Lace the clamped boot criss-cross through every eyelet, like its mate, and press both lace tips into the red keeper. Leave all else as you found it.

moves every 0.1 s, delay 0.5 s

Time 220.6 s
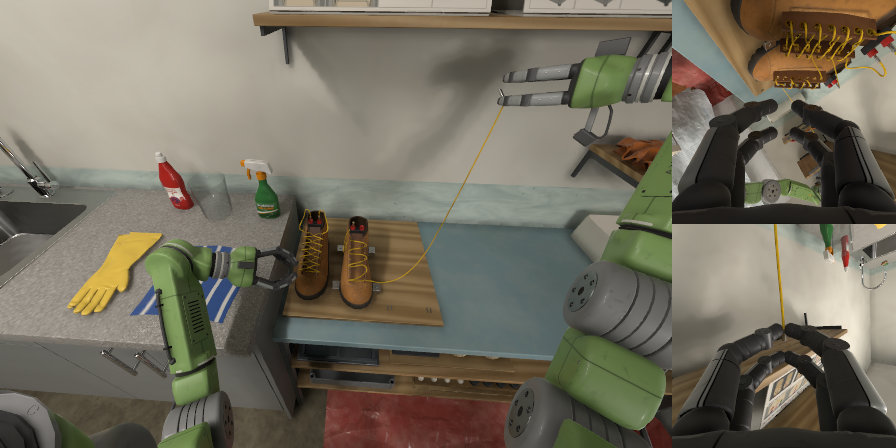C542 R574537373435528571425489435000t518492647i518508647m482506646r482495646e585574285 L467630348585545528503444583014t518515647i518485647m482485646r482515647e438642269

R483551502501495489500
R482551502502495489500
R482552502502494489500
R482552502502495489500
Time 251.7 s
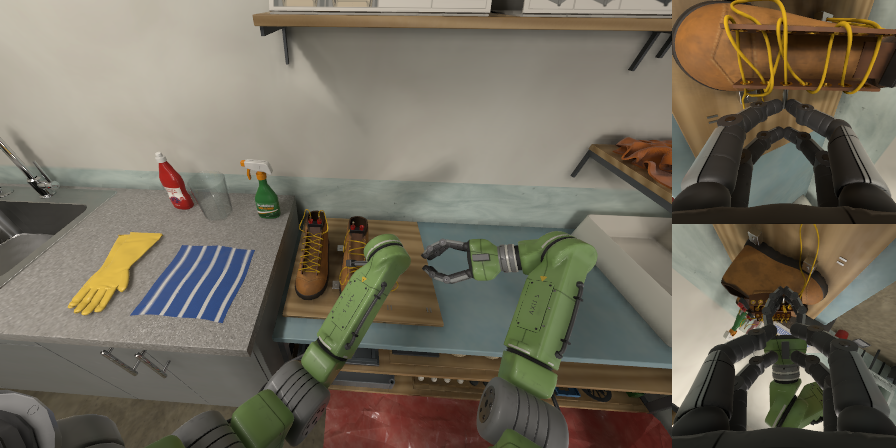C542 R556624348421550535499556417014t518485647i518515647m482515646r482485647e569625268 L530650366514582556502444583001t519508647i518491647m482494647r482506647e479633278

R499498501498500503500 L497484492492502483500t499494498i500509497m500508497r500492497
R497494504493500508500 L496485493492502482500t499493497i500510496m500509496r500491496e484503504
R495491506489500512500e502487510 L496486495491502482500t500492497i500511496m500510496r500490496e484504506
R494490507488499514500 L495486496491502482500i500512495m500511495r500489495
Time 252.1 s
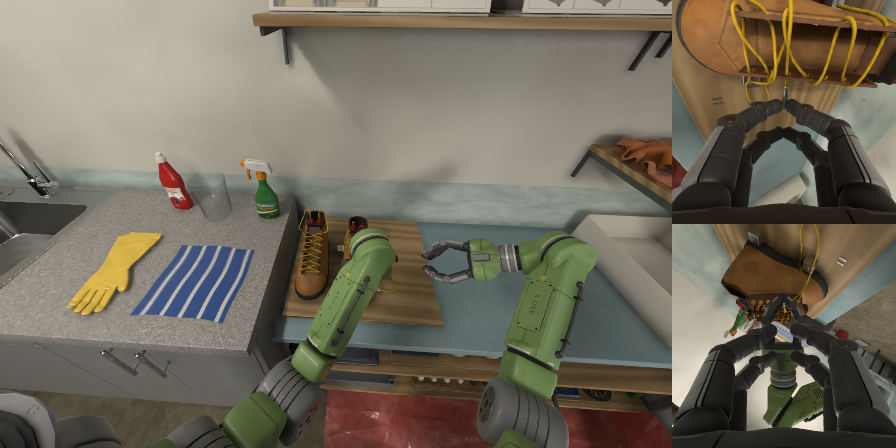C542 R556624348421550535499556417014t518485647i518515647m482515646r482485647e569625268 L530645363530582549495450586001t519508647i518491647m482494647r482506647e475634278

R493491506488499514500 L493486498492502482500t500491497i500513495
R494491506487499514500 L492486499492502482500
R494490506487500514500 L492486500492502482500
R493490506488500514500 L492488501492502482500
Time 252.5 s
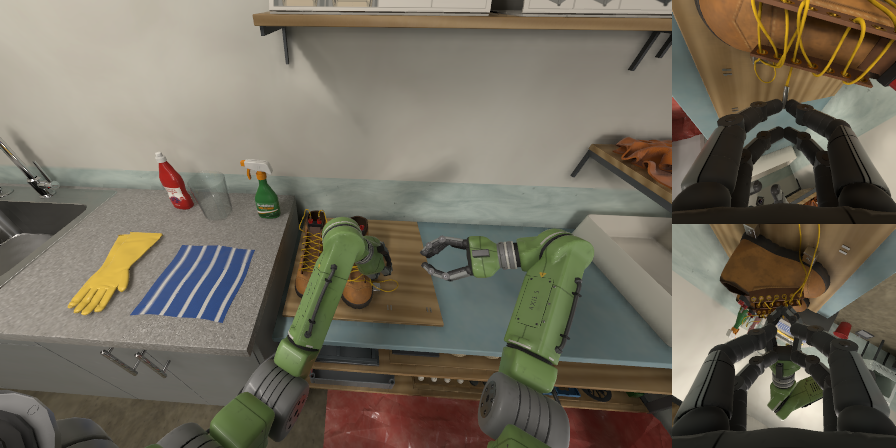C542 R554621350416545530494548412014t518485647i518515647m482515646r482485647e570622270 L529638360552576538485464592001t518508647i518491647m482494647r482506647e469634280

R493491506488499514500 L492488501492502482500
R494491506488499514500 L492488501492502483500t500493497i500511495m500510496r500490496
R494491506488500514500 L493487500492502482500t500495497i500508496m500507497r500493497
R493490506488500513500 L493487500492502482500i500508497m500506498r500494498
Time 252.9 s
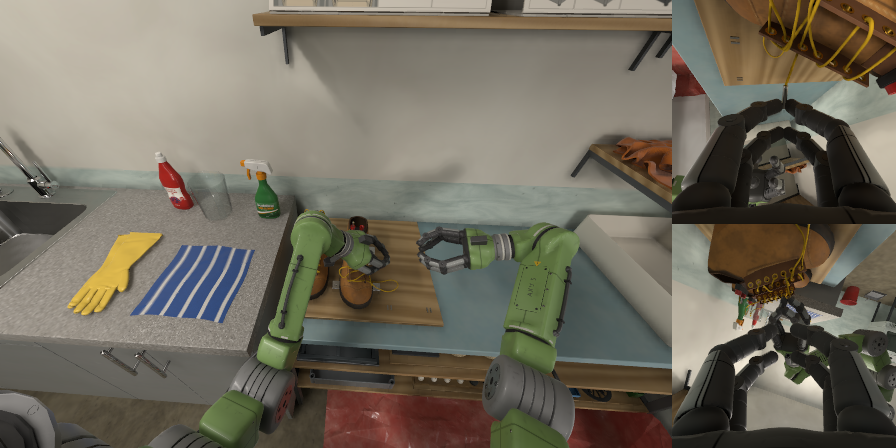C542 R551617353407531522487528405014t518485647i518515647m482515646r482485647e572617275 L526631359572564528480480596001t519508647i518491648m482494647r482506647e462635281

R492491505487499513500 L492488500492502482500t500495498
R491492505487499514500 L493487501492502482500
R489494505488500514500 L493488501492502482500
R486495504488500514500 L493488500492502482500
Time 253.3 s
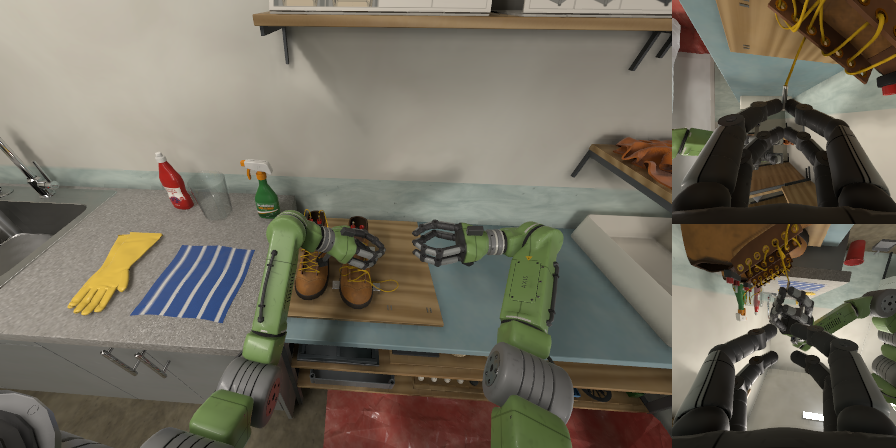C542 R547612356402513516484505401014t518485647i518515647m482515646r482485647e572615279 L522624360588543518480499598001t519508647i518491647m482494647r482506647e457635282

R483498502488499513500 L493488500492502482500
R481501500490499512500 L494488500492502482500t500494497i500510496m500508496r500492496
R479503498492500510500 L493487500493502482500i500508497m500507497r500493497
R479505497492500509500 L493488500492502482500t500495498
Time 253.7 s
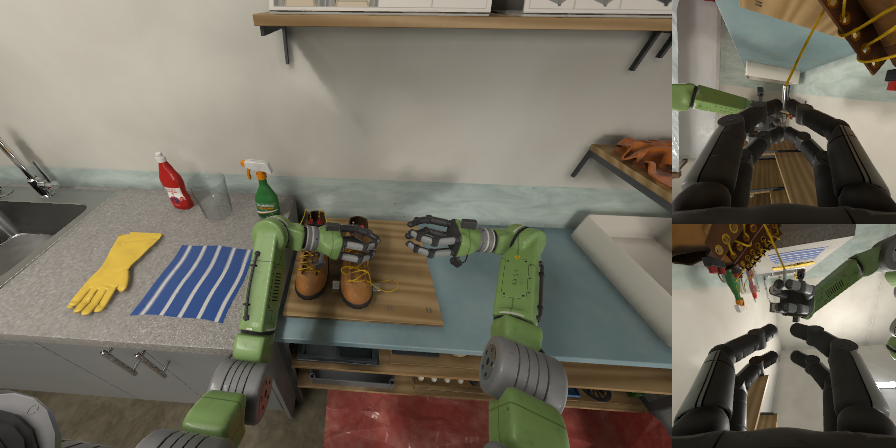C542 R542608359401496514487483402014t518485647i518515647m482515646r482485647e571615281 L519618360597520512485516597001t519508647i518491648m482494647r482506647e453636283

R480506497493500508500 L494487500492502482500
R481506498494500507500 L495488500492502482500
R486504498496500505500 L496491500494501486500
R494502498498500503500
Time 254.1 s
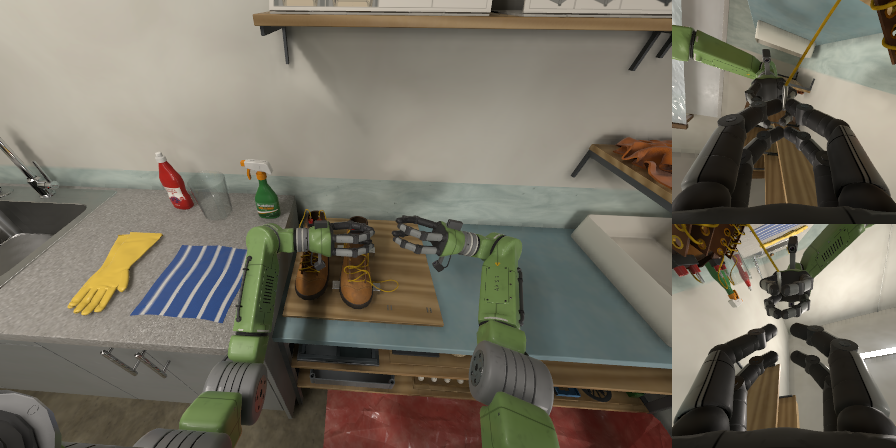C542 R534608360403483515491469405014t518485647i518515647m482515646r482485647e566619279 L516613361600498508492529595001t519508647i518491648m482494647r482506647e451637282

hold
hold
hold
hold
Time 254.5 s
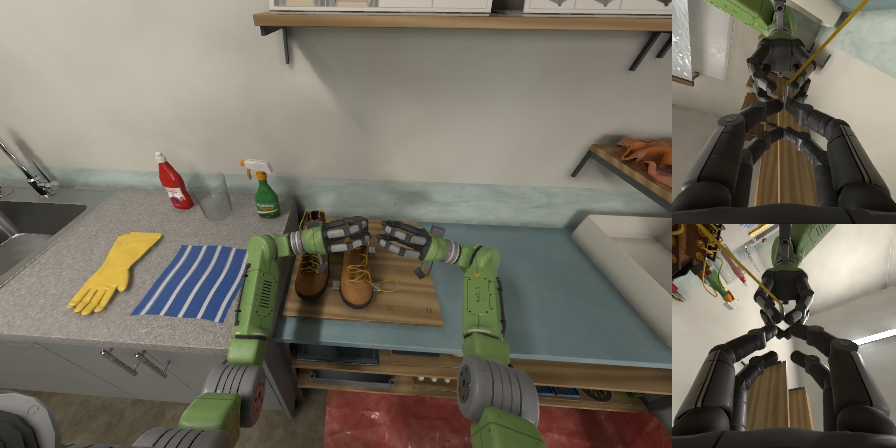C542 R526609359405475516495460409014t518485647i518515647m482515646r482485647e562623276 L513607361597475507503540592001t519508647i518491648m482494647r482506647e451638281

hold
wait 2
R497502499
R494503499
R492504498
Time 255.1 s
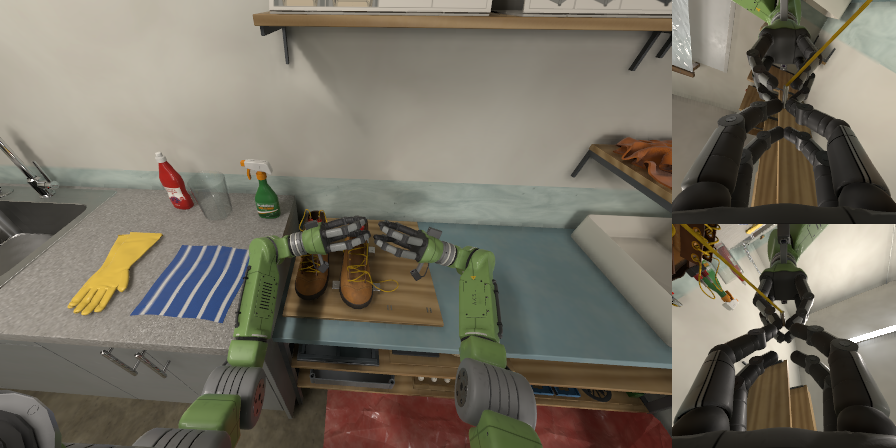C542 R526609359405474517495459409014t518485647i518515647m482515646r482485647e562623276 L513607361596474508504541591001t519508647i518491648m482494647r482506647e451639281

R492503498
R492503498e495498499 Le498501501
R493503498
R496502498
R499501499
